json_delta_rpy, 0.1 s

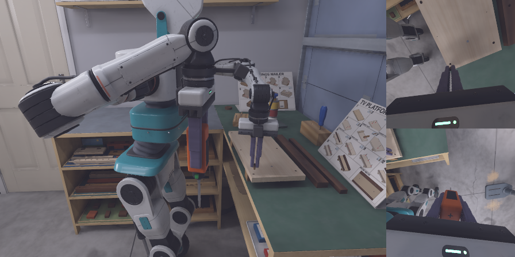R 298 -421 283, -1 0 -100, -1 -100 0, 42. L 429 -92 101, 0 0 -100, 100 3 0, 6. Base. Camera 412 -894 542, -24 90 -36, 97 25 -2

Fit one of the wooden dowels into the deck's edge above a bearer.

{"right": {"grip": 0.25}, "left": {"position": {"x": -0.1, "y": 1.4, "z": -4.9}, "grip": 0.00}}
